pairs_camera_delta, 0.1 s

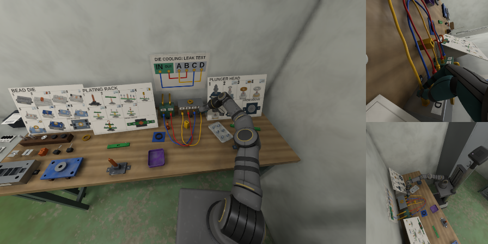R 129 -67 885, -7 23 97, -99 13 -10, 0, tips 16 32 105, 13 49 106, 6 37 56. Base. Head 3 47. Camera 661, 0 -68 -73

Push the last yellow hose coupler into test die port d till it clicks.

position x=+0 y=-7 z=+7 rotation rx=+0.4 ry=+0.6 rz=+0.2 thumb thumb_x=-3 thumb_y=+10 thumb_z=-3 index index_x=+2 index_y=-11 index_z=-3 middle middle_x=+0 middle_y=+0 middle_z=-1
